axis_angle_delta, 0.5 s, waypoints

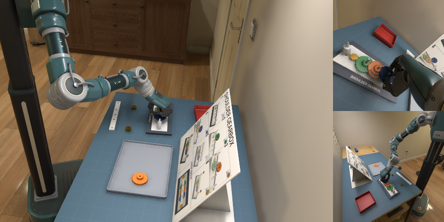R 451 -278 41, 0 0 -100, 94 -35 0, 6, tips 18 31 106, 18 61 108, 6 43 70, -10 40 62, -20 39 56. Base. Camera 85 -1275 801, 30 77 -57, 94 -32 7

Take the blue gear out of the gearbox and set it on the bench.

position: -0.7 0.4 5.6; gripper: 0.0; thumb: 0.0 0.2 -0.1; index: 0.1 -0.4 -0.2; middle: 0.0 0.0 -0.6; ring: -0.1 0.1 -0.4; little: 0.0 0.1 -0.4
